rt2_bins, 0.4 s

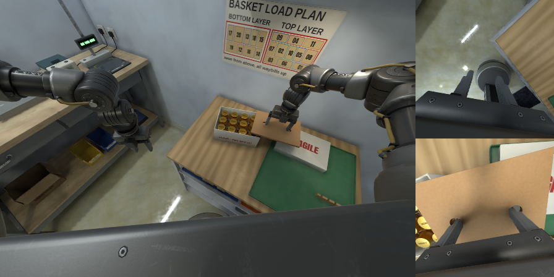R 580 -422 137, 0 0 -100, -45 -89 0, 99. L 442 240 220, 0 0 -100, 0 -100 0, 50. Base. Head -5 55. Camera 123 -6 721, 57 -5 -82, -8 -100 0

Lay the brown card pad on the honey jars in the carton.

0 160 196 127 128 127 141 48 128 128 128 128 128 128 140 128 128 128 128 128
